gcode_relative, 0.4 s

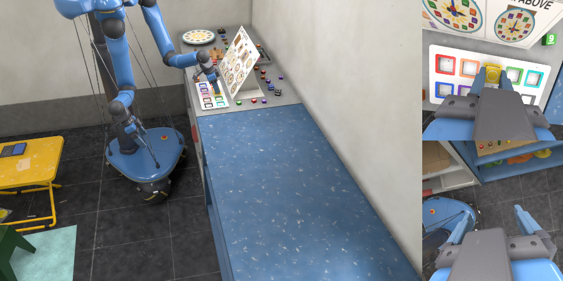R 259 -464 773, 40 16 -90, 38 -93 0, 94. L 533 -3 823, 28 13 -95, 40 -92 0, 32. Base. Camera 972 -1713 1884, -21 74 -63, 97 24 -4

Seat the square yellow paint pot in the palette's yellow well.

T2 G91 G1 X-0.2 Y0.0 Z-9.4 A0.0 B0.0 C0.0 S0.0
